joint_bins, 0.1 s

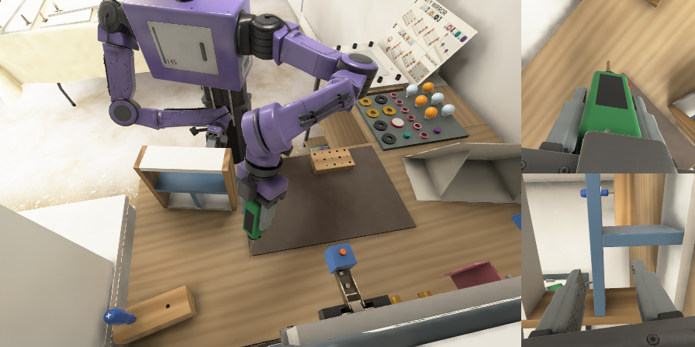R joints 41 2 66 102 -100 136 129, 337 101 113, 99 13 -4, -2 -16 -99, 50. L joints 90 65 103 97 52 103 147, 576 344 302, 32 -4 -95, -51 -85 -13, 46. Torso joints 824. Base. Camera 791 418 799, -54 -15 -83, -25 97 -2

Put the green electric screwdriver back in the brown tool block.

128 128 128 128 128 128 128 137 128 128 128 128 128 128 128 97 128 128 128 127
